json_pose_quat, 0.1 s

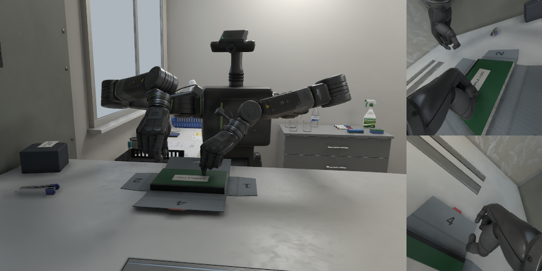R 576 -267 107, 0 3 -100, 99 -14 0, 17, tips 17 25 106, 17 69 107, 6 43 75, -10 40 66, -22 39 60. L 443 -149 32, -4 -25 -97, -68 72 -16, 0, tips 21 -44 80, 17 -50 125, 6 -43 74, -10 -40 67, -22 -38 60. Camera 1375 -188 346, -98 3 -21, 3 100 0
{"right": {"position": [0.576, -0.267, 0.107], "rotation": [0.010, -0.756, -0.654, -0.011], "gripper": 0.017, "thumb": [0.017, 0.025, 0.106], "index": [0.017, 0.069, 0.107], "middle": [0.006, 0.043, 0.075], "ring": [-0.010, 0.040, 0.066], "little": [-0.022, 0.039, 0.060]}, "left": {"position": [0.443, -0.149, 0.032], "rotation": [0.066, 0.357, -0.925, 0.111], "gripper": 0.000, "thumb": [0.021, -0.044, 0.080], "index": [0.017, -0.050, 0.125], "middle": [0.006, -0.043, 0.074], "ring": [-0.010, -0.040, 0.067], "little": [-0.022, -0.038, 0.060]}}

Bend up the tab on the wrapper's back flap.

{"right": {"position": [0.583, -0.264, 0.103], "rotation": [0.016, -0.757, -0.654, -0.005], "thumb": [0.017, 0.024, 0.106], "index": [0.018, 0.068, 0.107], "middle": [0.006, 0.044, 0.074], "little": [-0.021, 0.039, 0.060]}, "left": {"position": [0.443, -0.149, 0.031], "index": [0.016, -0.051, 0.125], "middle": [0.006, -0.044, 0.075]}}
